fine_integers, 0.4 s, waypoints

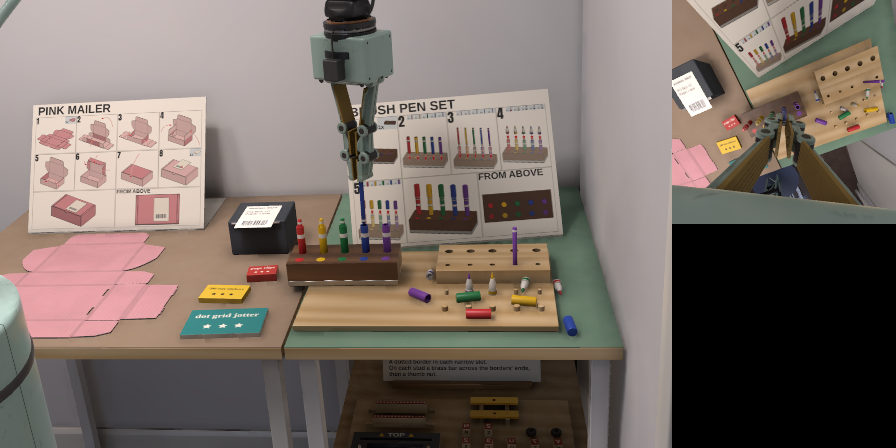R 749 -422 1004, -1 1 -100, -51 -86 0, 6. Base. Camera -761 -641 1519, 91 16 -38, 14 -99 -9
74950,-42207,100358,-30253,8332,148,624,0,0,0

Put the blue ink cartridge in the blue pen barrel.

74958,-42223,99352,-30255,8333,120,47,-12,0,-1
